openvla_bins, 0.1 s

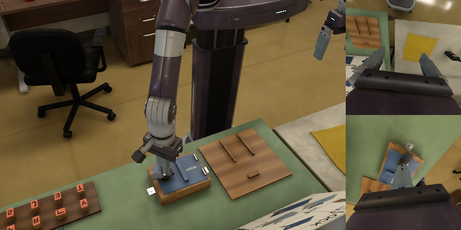R -25 148 880, 2 72 70, -87 -33 36, 2. L 464 -184 885, 2 72 70, 95 -23 20, 94. Base. Camera 818, -2 -72 -70

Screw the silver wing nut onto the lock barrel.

128 129 129 128 128 128 0 128 128 128 128 128 128 255 128 128 128
